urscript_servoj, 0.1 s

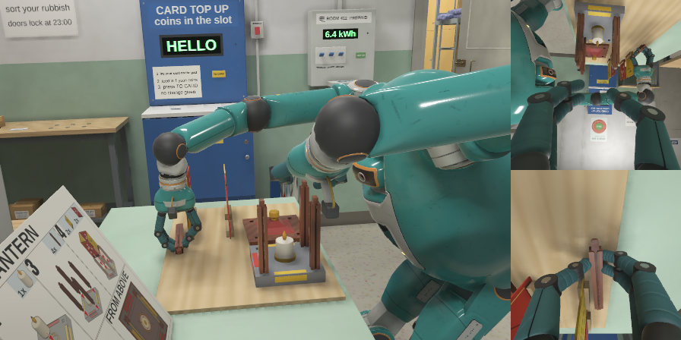R joints 114 20 -82 49 89 -88 50, 609 7 30, 0 -12 -99, 100 5 0, 11, tips 0 -14 144, 12 14 146, -12 14 146. L joints 93 123 -73 113 -9 72 -2, 372 293 259, 2 -87 -49, 100 2 0, 31, tips 0 25 145, 12 -24 147, -12 -24 147. Torso joints 388. Base. Camera 512 952 464, -9 -96 -27, -99 10 -3
servoj([1.9902, 0.3542, -1.4250, 0.8520, 1.5535, -1.5443, 0.8730]) # right
rq_move(232) # right
set_thumb([0.000, -0.014, 0.144]) # right
set_index([0.012, 0.014, 0.146]) # right
set_middle([-0.012, 0.014, 0.146]) # right
servoj([1.6187, 2.1440, -1.2734, 1.9781, -0.1600, 1.2556, -0.0354]) # left
rq_move(191) # left
set_thumb([0.000, 0.025, 0.145]) # left
set_index([0.012, -0.024, 0.147]) # left
set_middle([-0.012, -0.024, 0.147]) # left
set_torso([0.388])
set_base([0.000, 0.000, 0.0000])

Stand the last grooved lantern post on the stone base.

servoj([1.9992, 0.3599, -1.4190, 0.8583, 1.5566, -1.5554, 0.8750]) # right
rq_move(255) # right
set_thumb([0.000, 0.015, 0.127]) # right
set_index([0.012, -0.012, 0.134]) # right
set_middle([-0.012, -0.011, 0.134]) # right
rq_move(192) # left
set_thumb([0.000, 0.024, 0.145]) # left
